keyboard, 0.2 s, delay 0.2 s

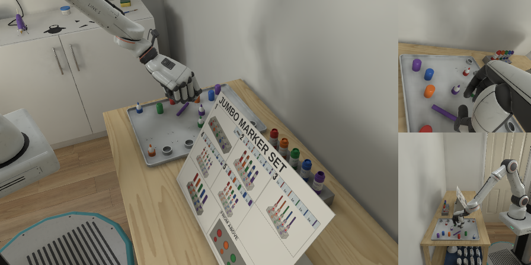R -94 650 965, 8 99 8, 90 -4 -43, 8, tips 24 45 155, 25 88 157, 9 62 105, -14 57 94, -30 56 84. Base. Camera 715, -4 64 77, 100 6 0

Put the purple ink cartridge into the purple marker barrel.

> a1 w1
